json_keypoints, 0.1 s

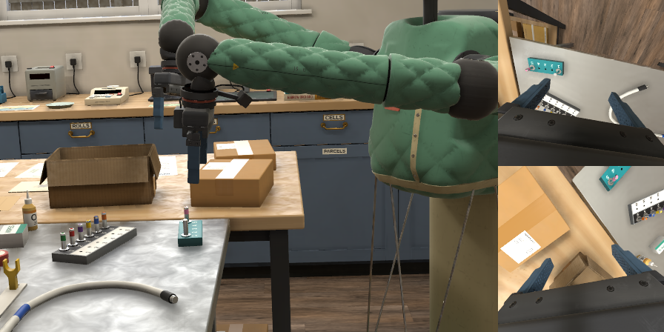R 765 -181 197, 17 11 -98, 90 38 20, 110. L 950 202 183, 0 -13 -99, 65 75 -10, 110. Camera 1785 1500 511, -58 -79 -21, -80 60 -4
{"right": {"points": [743.8, -194.2, 314.7, 705.8, -205.2, 184.1, 823.2, -155.9, 210.6]}, "left": {"points": [949.6, 217.6, 301.9, 992.1, 251.2, 176.7, 907.4, 153.3, 189.1]}}

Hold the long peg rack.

{"right": {"points": [785.7, -174.2, 305.1, 755.2, -158.0, 173.0, 879.7, -149.2, 209.3]}, "left": {"points": [979.4, 202.1, 296.0, 1031.4, 219.5, 171.0, 928.9, 140.7, 185.1]}}
